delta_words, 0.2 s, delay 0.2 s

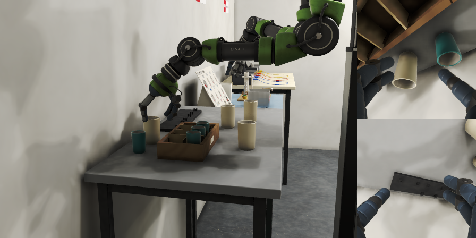R 240 162 1723, -40 91 -13, 22 -4 -98, 77, tips 0 -48 146, 12 47 147, -12 46 147. L -73 241 1163, -22 89 40, -87 1 -50, 64, tips 0 41 145, 12 -40 147, -12 -40 147. Base. Camera 355, 0 21 98, 100 2 0

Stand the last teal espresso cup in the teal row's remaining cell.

R open 1t500500500i500500500m500500500 L left 60 down 20 near 21 tipaway 1 tipleft 1 open 1t500500500i500500500m500500500 B500500500
